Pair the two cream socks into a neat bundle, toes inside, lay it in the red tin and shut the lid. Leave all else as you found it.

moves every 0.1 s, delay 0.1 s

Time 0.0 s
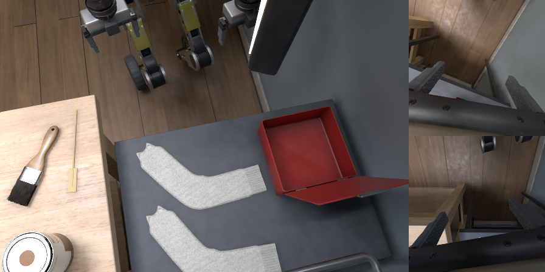C571 R440690384500600500590500543110e370647397 L528691392500600500590500544110e563648453

hold
B501500496
B502500487
B504500475
R499500500 B506500462
L499500499 B508500451
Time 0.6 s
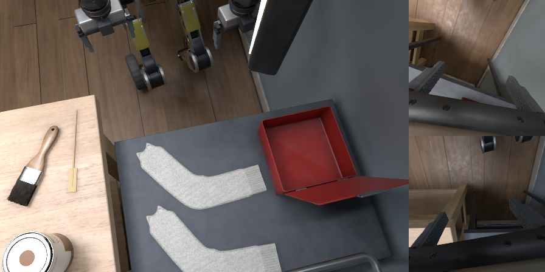C571 R436690384500600500592500538110e368647399 L523691387500600500592500539110e562648448

B509499442
B510499435
R499500500 B511499429
B512499426
L499500500 B512499425
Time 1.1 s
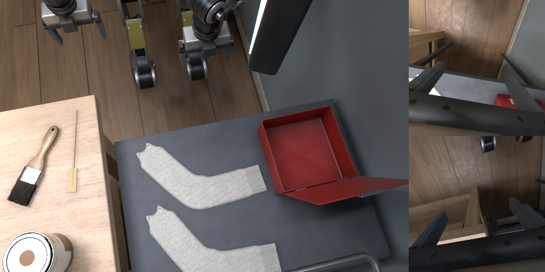C571 R414690387500600501599500515110e352647417 L499691368500600500599500516110e553648420

B512500426
B511500430
B510499436
B509499443
L501500500 B508500452
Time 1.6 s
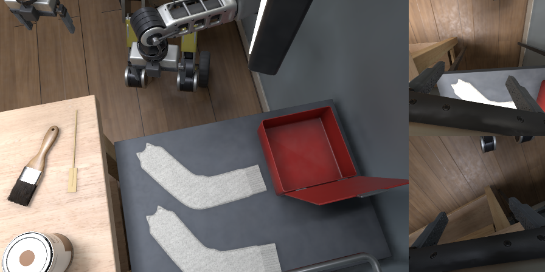C571 R392690396500600500599500489110e340647442 L469691355500600500599500489110e534648391

R501500500 B506500464
B504500476
B502500488
R501500499 L501500500 B504500501
B514500516
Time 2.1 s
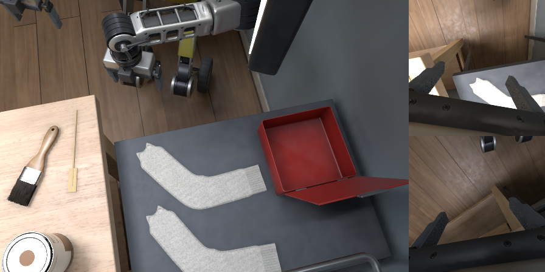C571 R384690400500600500598500479110e337647453 L457691352500600500598500479110e523648379

B528501529
L501501498 B541501540
B550502550
R501500499 B557503557
B561504561
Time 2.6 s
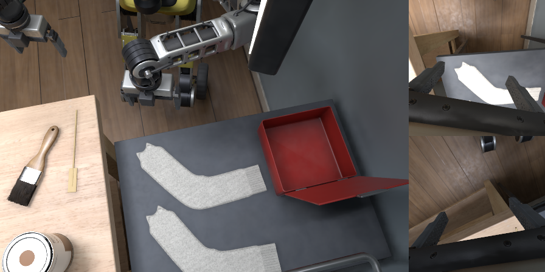C571 R392690371500600500600500493110e337647422 L471691334500600500600500493110e531648371

B562503563
B560503561
B555503556
B547503548
B536502537
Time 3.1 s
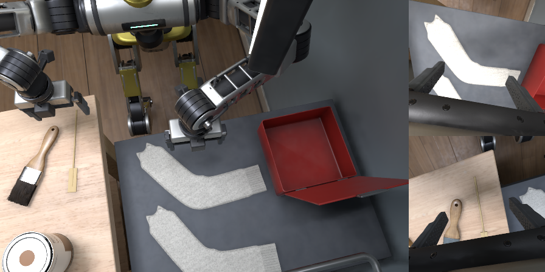C571 R413690326500600501599500515110e348646363 L499691308500600500599500516110e549648358

B524501525
B512500512
R498500501 L499499501
hold
L499500500
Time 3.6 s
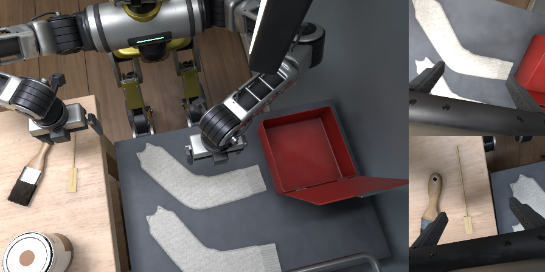C571 R420690315500600501598500522110e355647342 L507691302500600500598500522110e556648354

hold
hold
hold
R505502496500503500497 L503503495499500500496
R510505490500506500488 L508507489497499499487
R518509482500510500500 L514512480494498498500
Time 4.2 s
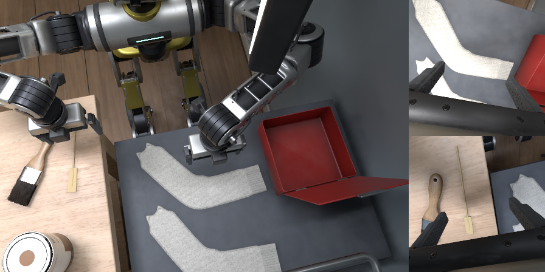C571 R421690314500600500598500520110e356646342 L507691301500600499598500522106e555649354

R525512476500514500478 L518516472492498497489
R530515471500517500500 L522519467490498497500
R532515470500518500483e534491480 L523520465490497497489
R532515470499518500500e536492481 L524520465490497496500
R532516469499518499490e536497481 L524520465489498496490
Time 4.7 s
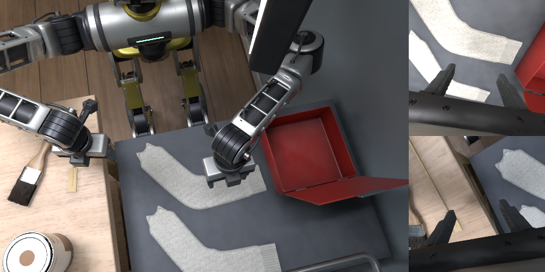C571 R434697301500600501600500493078e370642332 L517700286505599485596499526075e557654352

R532518468499519499500 L523520465489498497500
R532520469499519500490 L524520465489497497489e499511495
R533521469499518500500 L523519465489497496500e497510494
R533523469500518499490 L523519465489498496489e496512493
R532524469500519499500 L523520465489498497500
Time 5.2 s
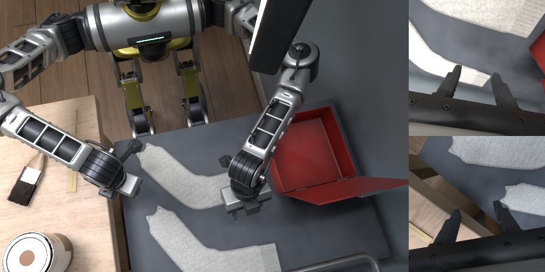C571 R452707283500600501591501459058e391644321 L530711267512593466595499531054e556660349

R532525469499519500491 L523519465489497497491
R531523470499517500500 L522517467490497496500
R528521473499516499497 L520516470490498497496
R520516480499512499500 L515512477492499498500
R513510487499508500500 L510508485495499498500
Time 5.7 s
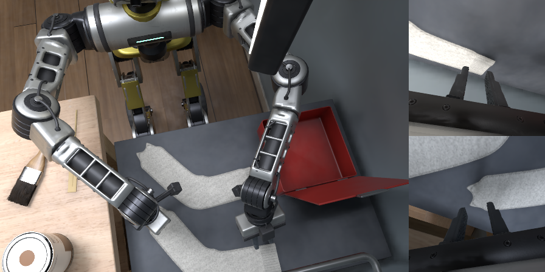C571 R468720267500600501573500431036e414656314 L541721248519585450593500536030e552669344

R506504493 L504503493
L501501498
hold
R500500500
R500501500 L500500499
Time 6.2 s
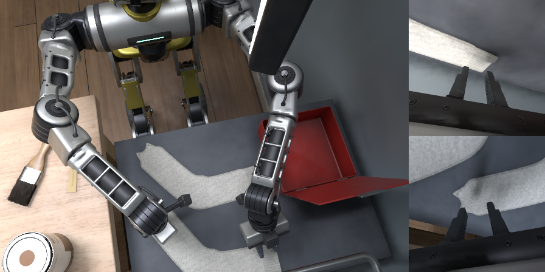C571 R472723263500600500568500427036e420659313 L544723244521582447593500536030e551672343

R500505500 L501504497
R500511501 L502509495
R501518501500501500500 L504515492500501501500
R501522501 L505518489
R501520501 L505516490
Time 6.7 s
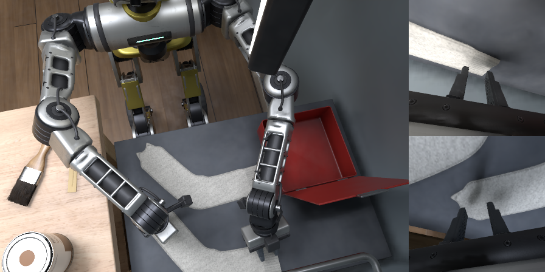C571 R472728264500600500567500426036e420661313 L545728241520582447593500536030e549675342

R500514500500500500497 L503511492
R500508500 L502507496
R501505500500500500486 L500504498500501500487
R502502498 L498502499
R503501496500500500490 L497502498500500500490
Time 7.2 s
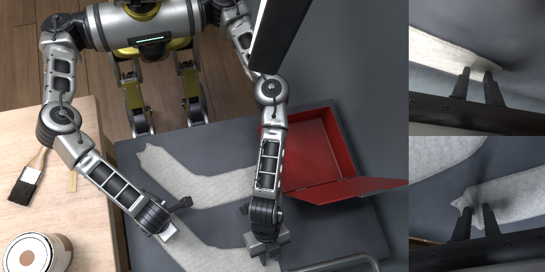C571 R472734264500600500567500426021e420665312 L546732238520582446594501535017e544680339

R504501496500500500490 L495502499500500500491
R504501496500500500495 L495502499500500500492
R504501497500500500495 L496502499
R503501498 L497502500500500500495
hold
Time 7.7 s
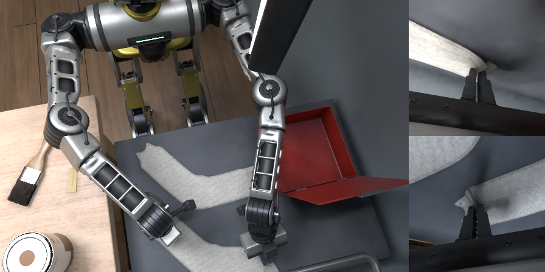C571 R474734262500600500567500426004e424667312 L544732238520582446594500535003e543680339

R500501499 L500502500
hold
hold
R498496501 L498497503501499500500
R496489504500499500500e494487501 L496490506502499501500e504488500
R493477507 L494478510504498502500
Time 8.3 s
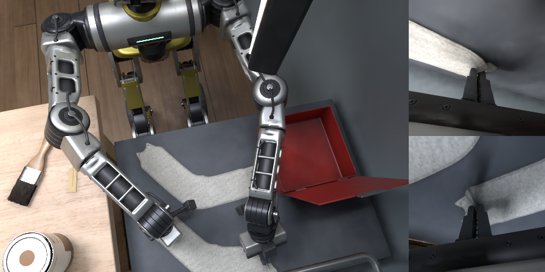C571 R474733262500600500567500426004e424666312 L544732238520582446594500535003e543679339

R491468510500498500500 L491469515505498502500
R488465513501497500500 L488467519506497502500
R486466516501497500500 L487467522506497503500
R484468518500497500500 L484469525507497503500
R482471519500497500500 L483472528508496503500
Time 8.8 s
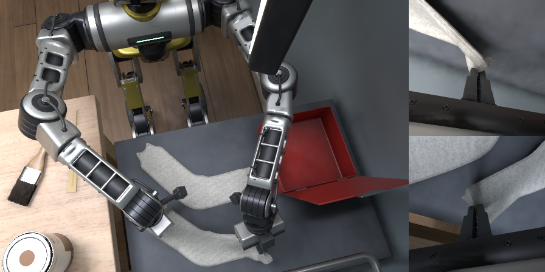C571 R468718268500600500570500429004e414654315 L539717247519587455592501539003e547668342

R482473519501497500500 L482475528508496503500e503479508
R484476518501497500500 L483477527507496503500e502480507
R488482514 L487483520505497502500
R492489509501499501500 L492489512504499502500
R496495504 L497495506
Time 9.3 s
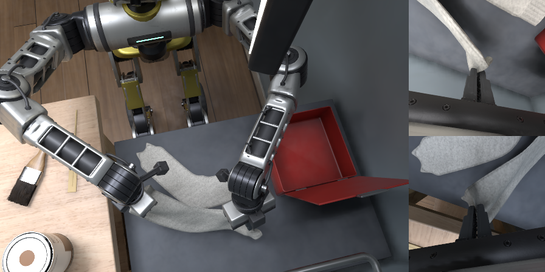C571 R460704278501600500574499432004e401644319 L530704261517593467589500545003e549658345

hold
R500500500500500500500 L500501500500499500500
hold
hold
L500500500
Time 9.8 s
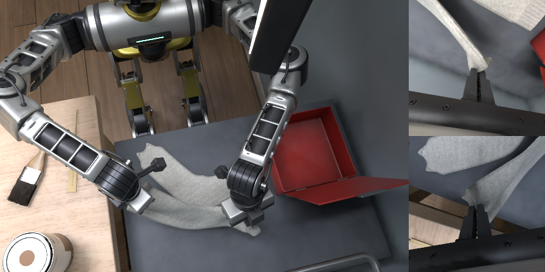C571 R459702279500600501574500433004e400643320 L529702263516594469589500546003e549657346

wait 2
R500503505 L501502505501500500500
R501507511499500499500 L503506511502500501500
R502511520498500498500e490494505 L506511519505500503500
R503515528498500498500e488493506 L508516527507500504500
R504517532498500498500e488494505 L510518531508500504500
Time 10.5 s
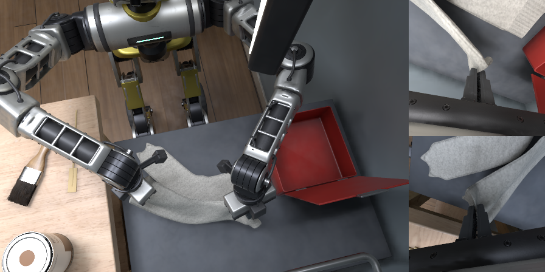C571 R460706285502600499574498433004e397642321 L531706269514595473589500545003e553658348

R504519533498500497500e490496504 L510520533508500504500
R504522532e494497503 L508522532508500504500
R505523530499499499500 L507523529508500504500
R505524527 L506525526507500504500
R505526524500500499500 L505526524506500504500
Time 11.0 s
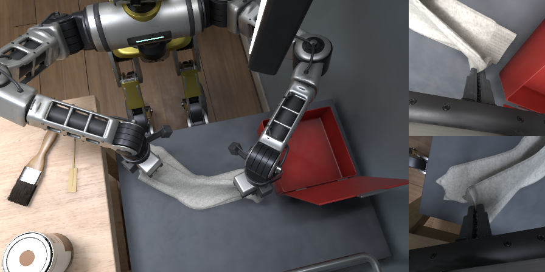C571 R463718302505600495574493434004e394639323 L536718285507599487589500545003e565662356

R504526519 L504525519505500503500
R503524514 L503523514504500502500
R501519508 L502520509503500501500e503505502
R500515505501500500509 L502516504501501500510
R499510503 L502510501501504500500
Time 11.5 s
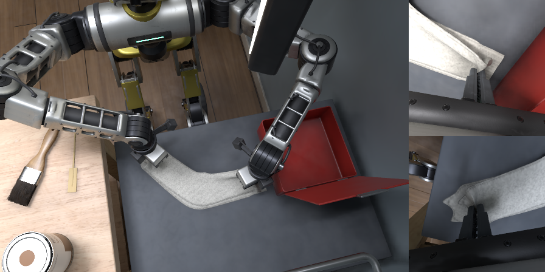C571 R464730310505600495574493433004e397642321 L538730294503600495589500545003e571668360

R497505503500500500526 L502505501502506501528
R496502503 L503502501503509501500
R495500503500500500510e498496503 L504501501503511501536
R496500502 L504501500503510501500
R497501502500500500497 L502501500502507501500
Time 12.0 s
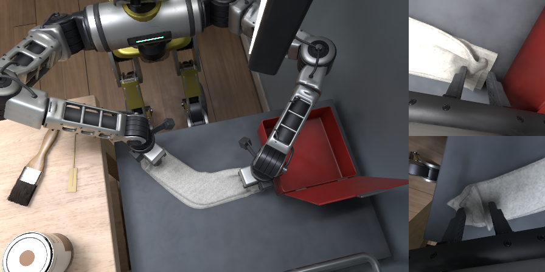C571 R463732312505600496574493433042e397642321 L540732294501600499595500530039e571670359

R499504501501500501500 L500503500
R500505500501500502497 L500505500500501500495
R501505500501500502500 L500507500
R501506499501500501497 L500507500500500500497
R501506499501500501500 L499508500
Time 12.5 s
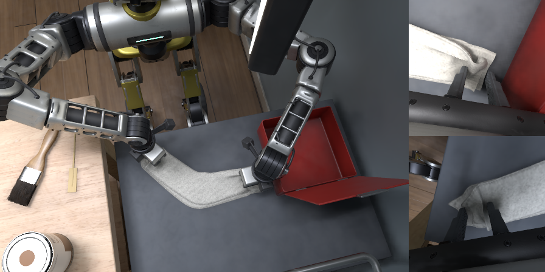C571 R462734312503600497574495433033e398643320 L540733294500600499597501526031e571671359

R501506498501500501490 L499508500501500499488
R503506497501500500490 L498508500
R504506496500500500490 L498508500502500499491
R505506495500500500490 L496508499502500500491
R504506496500500501493 L495508499501500500495
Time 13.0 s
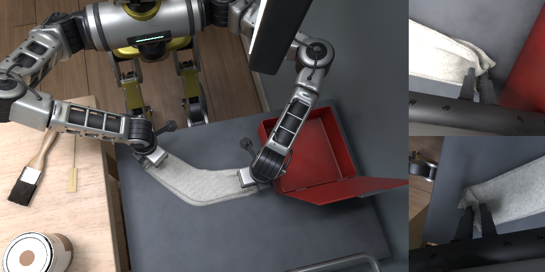C571 R464734311503600497574496433014e399643320 L538733293500600499597500525009e570671358

R503506496500500501493 L495508499501500499495
R502505497 L496506500
R503500496501500501500 L496502500501500500500
R503494496 L495496499
R505486496502500501490 L494487498
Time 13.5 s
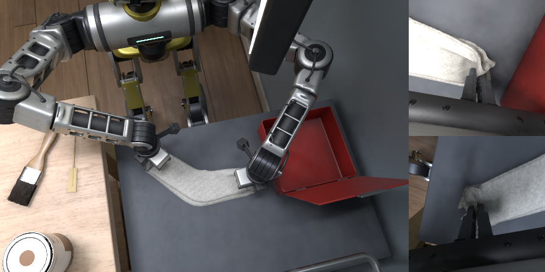C571 R465733309502600498574497433006e401644319 L536733293500600500597500525005e569671357

R506479495 L493480498
R505482496501500501500 L494482498e495489497
R503488497 L496488499
R501495498500500501500
R500499500
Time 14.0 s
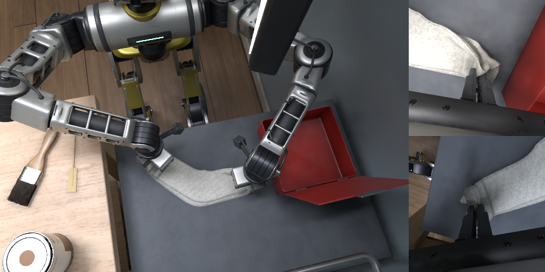C571 R468725307501600500574499433005e402642320 L533725292500600500597500525005e567667356

L500500500
hold
hold
R504496497501498500500 L500499500500500502500
R508492494501495500500 L500498500499500504500
R514486488500492501500 L501497499498499507500
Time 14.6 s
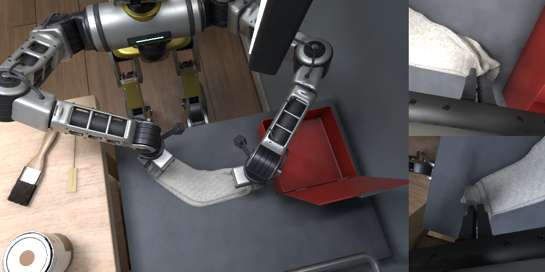C571 R469724306501600500576500435005e402642320 L533725292498600500597502525005e567667356

R519480484500489501500 L500496500497500510500
R523478482500487500500 L500495500497500512500
R526481481500486500500e525503500 L500495500497500512500
R529488482500485501500 L501497500496500512500
R533495484500484502500 L501498500496500512500
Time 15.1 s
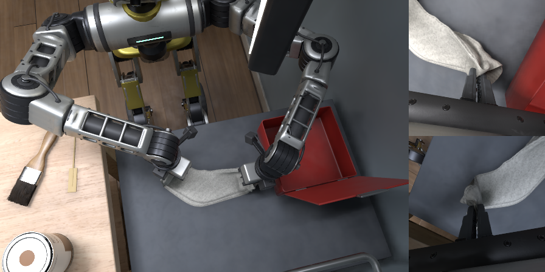C571 R480714297499600501589501453005e412644319 L533722292479598494594522525005e572669361

R534503486500485502500 L500499500497500512500
R533508487500486501500 L500500500497500510500
R527513489500490501500 L500501500498500507500
R522518492500494501500 L499500500499500505500
R518522495500497501500
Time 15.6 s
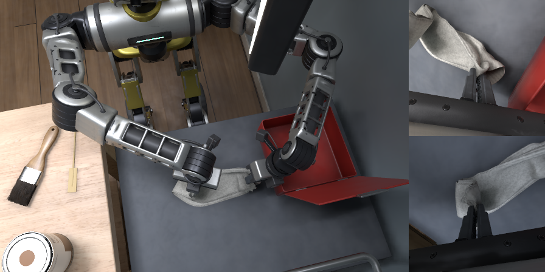C571 R497717290496600502597504476005e432654319 L534722292462592490589540524005e577674366

R515524496
R513522497
R512518498500500500519
R510511498
R507503498499500500514
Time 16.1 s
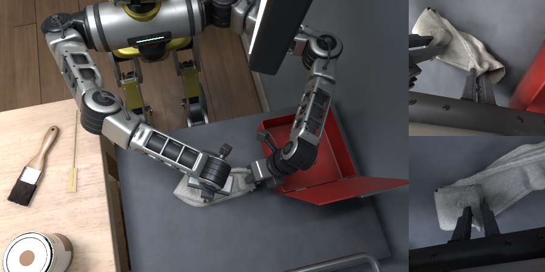C571 R504729288495600502597505477024e443664320 L534722292461591490588541524005e577675366

R503492499499500499500
R500481500499500498500 L500499500
R491473501498500497500 L498498499500501498500
R481470504497500497500 L495496499501502495500
R468471506497500498500e459464494 L491494498502503491500e490487488
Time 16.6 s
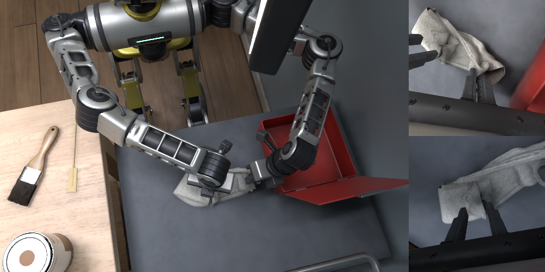C571 R503720288498600499597502477034e441660321 L533721292463592490589539523005e577674366

R460474508496500500500 L489492497502504489500
R454476509496500501500 L488490497502504488500
R452477510496500501500 L488490497503504488500
R452477510495500501500 L488490496503505487500
R452477509495500502500 L487490496503505487500
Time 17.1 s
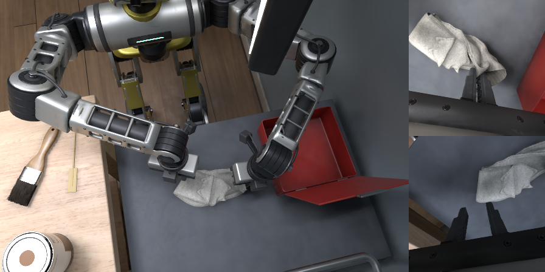C571 R480706293499600491597499477034e416643320 L527717291482598496597518517005e569667358

R451479509494500503500e454479515 L483490495502506487500
R450481509492500503500e454481519 L480490494502508487500
R449483509490500503500e453486521 L476490494501509486500
R449484509490500503500e453491523 L473491494501509486500
R450485509489501503500e454495525 L469495495500509485490
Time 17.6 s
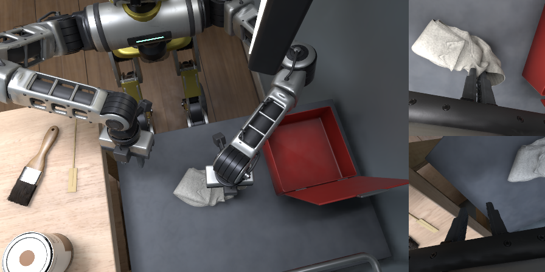C571 R453695299495597475597500478034e390632330 L516711288508600500600492503005e555660348

R451486509489501503500e455499526 L467500497500510484500
R453487508490500503500e458504525 L465505499499509484500
R458487507491500503500e461512519 L465509501499508484500
R469490505493500502500e470517510 L468513502499506484500
R480494502495501502500 L473517502498504484500
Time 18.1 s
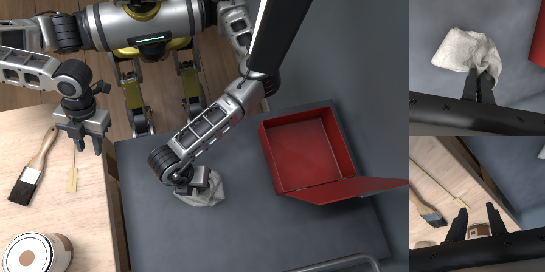C571 R429688305491590457597500478034e366634343 L497713287537593495592463488004e532656340

R490498500 L478520502498502484500
R497499500 L481521502498501484500
R499500500500500500500 L482520502498500486500
R500500500 L484517502498500488523
L487510502499500492500
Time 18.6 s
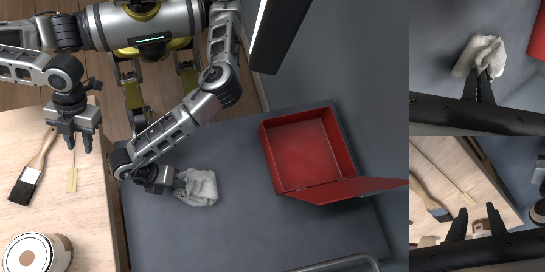C571 R425687305489589455597500477034e361637345 L486724289561579491578438488006e510662336

L489503502500500496527
L486497502500500503500
L482492502501500508510e496492503
L482489502502500513500e506489503
L484489502502501517508
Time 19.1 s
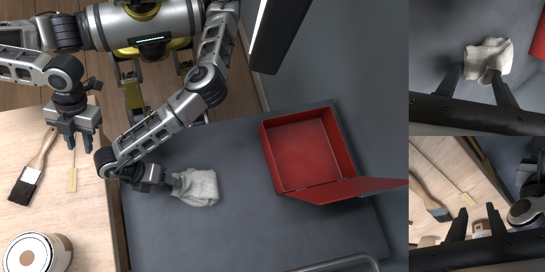C571 R425687305489589455597500477034e361637345 L478723290559580491579440488056e502664337

L491488501502500519500
L497489501503500519513
L506491500503501517500
L516493499502502515518
L527496499502503512500
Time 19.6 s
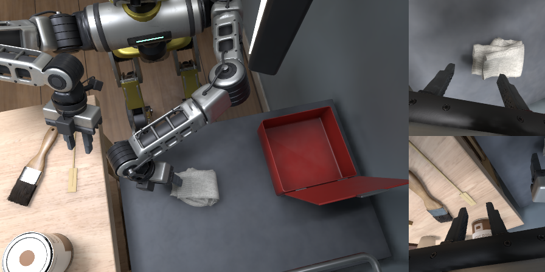C571 R425687305489589455597500477034e361637345 L476717291530595495594470484091e515660336

L535498499502504509507
L531500499501504506500e534498508
L521500499501502503500
L510500499
L504500500500500500500
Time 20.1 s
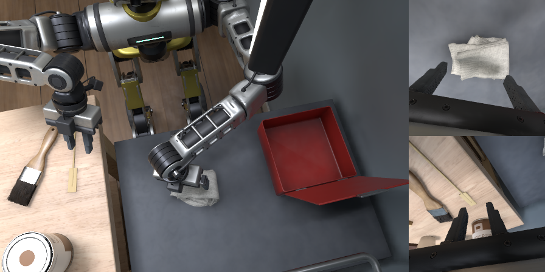C571 R425687305489589455597500477034e361637345 L490716290517598496596483478102e535660339

L501500500
hold
hold
hold
L499505500
L499511501500501500495
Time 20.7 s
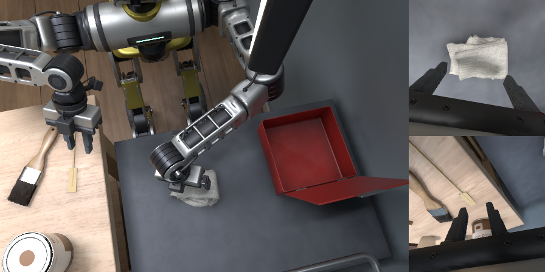C571 R425687305489589455597500477034e361637345 L491716290517598496596483478102e536660339

L497519501
L496524501500500500485
L493524502
L492521502500500500493
L493517501
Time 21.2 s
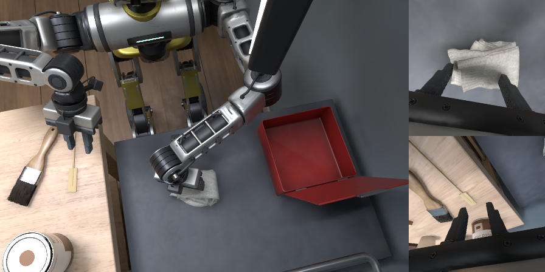C571 R425687305489589455597500477034e361637345 L489726290517598496596482478082e535665338

L496514501500500500488
L499509500
L500505500500500500471
L502504500
L504503500501500501490
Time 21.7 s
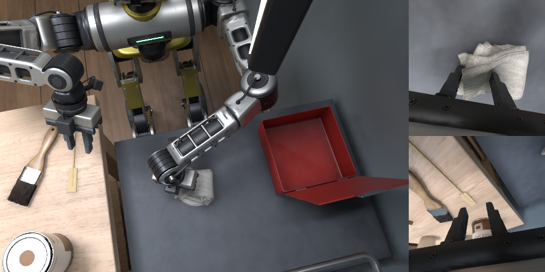C571 R425687305489588455597500477034e361637345 L487732291517598496596482478035e534668337

L505503499501500501490
L505504499500500500490
L505503499500500500490
L504501500501500501492
L506495500501500503492
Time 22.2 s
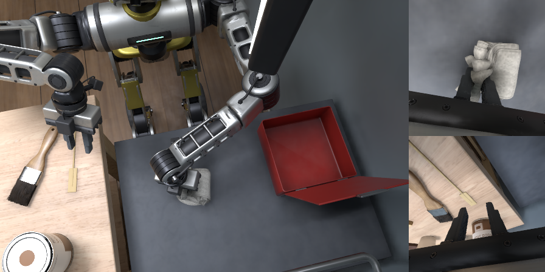C571 R425687305489588455597500477034e361637345 L489732290517598495596482478016e535668337

L508487499502500505494e511493505
L510477498502500507494
L512470497502500507495
L512465498501500507500
L511462498501500506500
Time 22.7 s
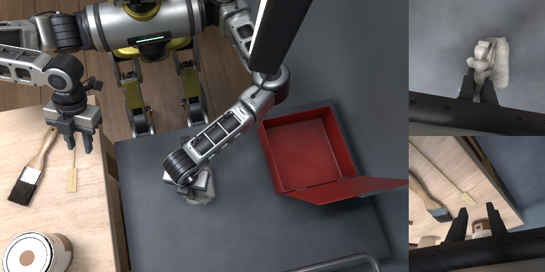C571 R425687305489589455597500477034e361637345 L494723289508600498597492477011e541665340

L511461498501501504500
L509464498501501503500e501483506
L507473498e500487505
L505483499501500501500e499493502
L502492499
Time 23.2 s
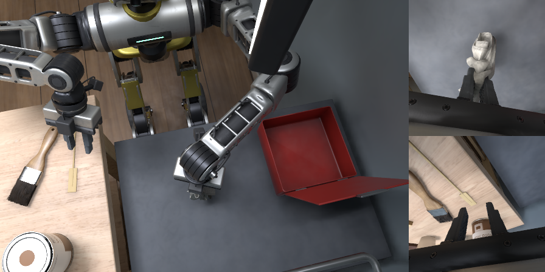C571 R425687305489589455597500477034e361637345 L499704288501600500597499477011e544657343

hold
hold
hold
hold
hold
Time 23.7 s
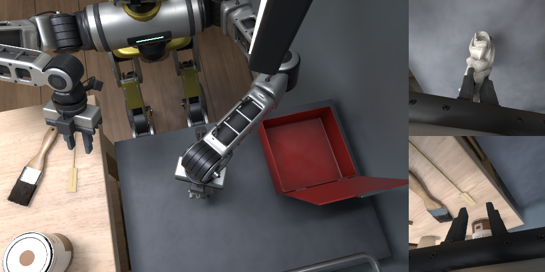C571 R425687305489589455597500477034e361637345 L499702288501600501597500477011e544657343

hold
hold
hold
hold
hold
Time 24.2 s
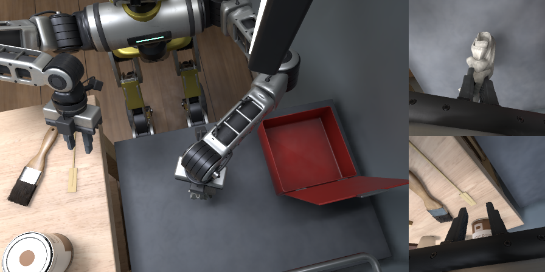C571 R425687305489589455597500477034e361637345 L499702288501600500597500477011e544657343

hold
hold
hold
hold
hold
